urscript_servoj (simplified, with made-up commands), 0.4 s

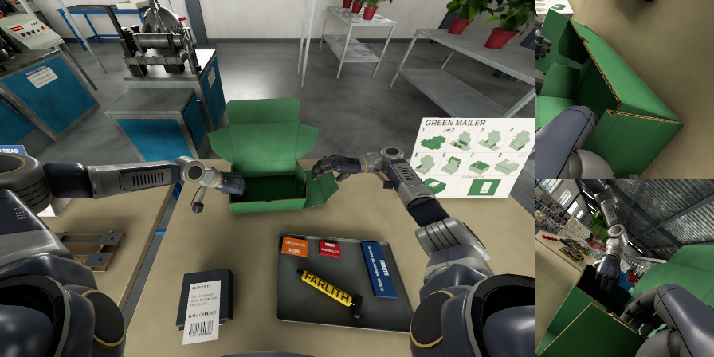R joints 44 60 -66 40 129 -95 -100, 535 -202 859, -1 63 -77, -1 77 63, 54, tips 15 12 124, 21 81 125, 4 80 126, -12 82 121, -28 83 110. L joints 44 89 -117 91 106 -27 -63, 515 128 799, 36 9 -93, -2 100 9, 4, tips 14 -32 123, 19 -51 124, 5 -51 124, -12 -52 120, -28 -51 109. Torso joints 519. Base. Head 0 50. Camera 110 0 1376, 64 0 -77, 0 -100 0
right: servoj([0.7606, 1.0503, -1.1549, 0.7000, 2.2444, -1.6642, -1.7537])
right: rq_move(113)
right: set_thumb([0.015, 0.012, 0.124])
right: set_index([0.021, 0.081, 0.125])
right: set_middle([0.004, 0.080, 0.126])
right: set_ring([-0.012, 0.082, 0.121])
right: set_little([-0.028, 0.083, 0.110])
left: servoj([0.7703, 1.5557, -2.0456, 1.5834, 1.8517, -0.4770, -1.1012])
left: rq_move(245)
left: set_thumb([0.014, -0.032, 0.123])
left: set_index([0.019, -0.051, 0.124])
left: set_middle([0.005, -0.051, 0.124])
left: set_ring([-0.012, -0.052, 0.120])
left: set_little([-0.028, -0.051, 0.109])
set_torso([0.519])
set_base([0.000, 0.000, 0.0000])
set_head([0.0009, 0.8721])

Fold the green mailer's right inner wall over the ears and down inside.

right: servoj([0.7674, 1.0554, -1.1651, 0.7204, 2.2209, -1.6475, -1.7454])
right: rq_move(156)
right: set_thumb([0.016, 0.028, 0.122])
right: set_index([0.021, 0.073, 0.124])
right: set_middle([0.004, 0.076, 0.125])
right: set_ring([-0.012, 0.075, 0.121])
right: set_little([-0.028, 0.077, 0.109])
left: servoj([0.7692, 1.5493, -2.0475, 1.5783, 1.8521, -0.4775, -1.1065])
left: rq_move(255)
left: set_thumb([0.018, -0.061, 0.111])
left: set_index([0.020, -0.038, 0.119])
left: set_middle([0.005, -0.046, 0.122])
